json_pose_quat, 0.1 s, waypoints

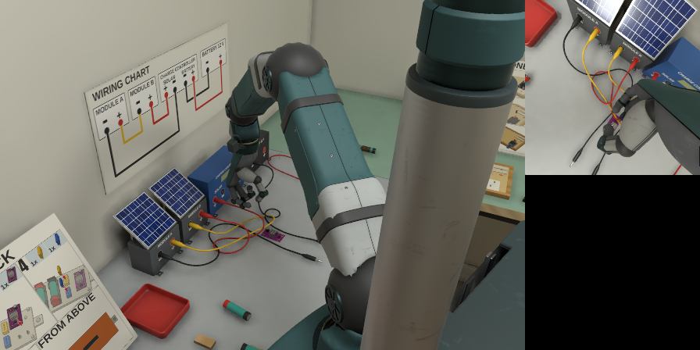R 525 -234 119, -68 -7 -73, 70 19 -68, 14, tips 17 27 107, 18 67 108, 7 44 74. Base. Camera -156 405 811, 60 -58 -54, -70 -72 0
{"arm": {"position": [0.525, -0.234, 0.119], "rotation": [0.264, -0.579, -0.726, 0.260], "gripper": 0.014, "thumb": [0.017, 0.027, 0.107], "index": [0.018, 0.067, 0.108], "middle": [0.007, 0.044, 0.074]}, "base": [0.000, 0.000, 0.000]}

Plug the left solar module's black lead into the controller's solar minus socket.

{"arm": {"position": [0.491, -0.247, 0.119], "rotation": [0.264, -0.337, -0.859, 0.281], "thumb": [0.017, 0.026, 0.107], "index": [0.018, 0.068, 0.108]}}
